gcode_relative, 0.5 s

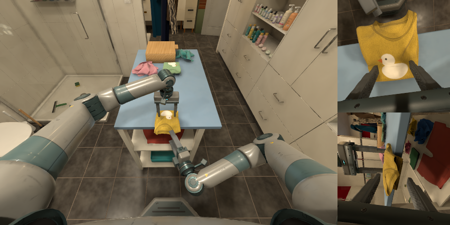R 483 -17 3, 92 35 -16, -17 0 -98, 73. L 633 10 22, 0 0 -100, 0 100 0, 84. Base. Head 0 50. Camera 132 -1 638, 64 0 -77, 0 -100 0

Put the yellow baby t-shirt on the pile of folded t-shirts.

T1 G91 G1 X40.0 Y15.6 Z1.0 A0.1 B-0.1 C-0.1 S68.7
